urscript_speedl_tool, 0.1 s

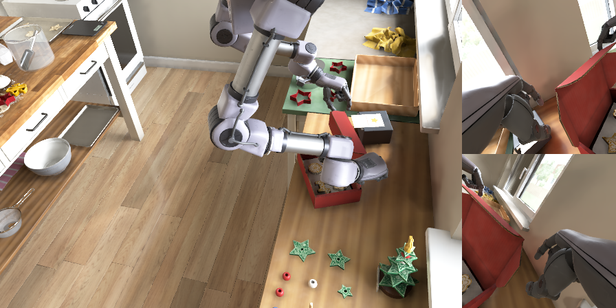R 332 936 810, 28 93 24, 82 -36 45, 29, tips 15 14 124, 23 74 126, 5 43 74, -11 40 66, -27 37 59. L 311 944 1152, 27 90 -34, -88 38 29, 24, tips 15 -19 124, 23 -74 125, 5 -43 74, -11 -40 66, -27 -37 60. Base. Camera 1138, -7 70 71, 99 10 0

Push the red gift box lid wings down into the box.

speedl(in_tool([-0.007, 0.054, 0.038, 0.03, 0.00, 0.04]), a=5) # right
rq_move(217) # right
set_thumb([0.000, 0.000, 0.000]) # right
set_index([0.001, 0.009, 0.000]) # right
set_middle([0.000, 0.000, 0.000]) # right
set_ring([0.000, 0.000, 0.000]) # right
set_little([-0.001, 0.010, -0.004]) # right
speedl(in_tool([-0.004, 0.002, -0.001, 0.00, 0.00, 0.00]), a=5) # left
rq_move(193) # left
set_thumb([0.000, 0.000, 0.000]) # left
set_index([0.000, 0.000, 0.000]) # left
set_middle([0.000, 0.000, 0.000]) # left
set_ring([0.000, 0.000, 0.000]) # left
set_little([0.000, 0.000, 0.000]) # left
set_base([0.000, 0.000, 0.00])
